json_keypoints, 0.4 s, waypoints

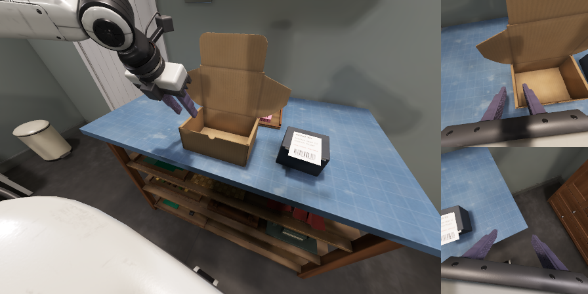R 398 -261 178, 35 -18 -92, -46 -89 0, 95. L 453 324 124, 53 6 -84, 10 -99 0, 46. Base. Head 28 43. Camera 144 39 350, 65 34 -68, 47 -88 0
{"right": {"points": [355.4, -239.0, 288.2, 424.1, -209.6, 178.0, 371.8, -312.0, 178.1]}, "left": {"points": [389.2, 317.4, 225.6, 456.5, 291.4, 124.2, 449.9, 356.6, 124.3]}, "base": [0.0, 0.0, 0.000], "head": [0.489, 0.746]}

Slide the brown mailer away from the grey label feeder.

{"right": {"points": [362.6, -268.1, 286.1, 437.5, -244.2, 178.8, 380.3, -344.0, 178.3]}, "left": {"points": [391.4, 318.9, 225.3, 459.1, 292.9, 124.2, 452.5, 358.1, 124.2]}}
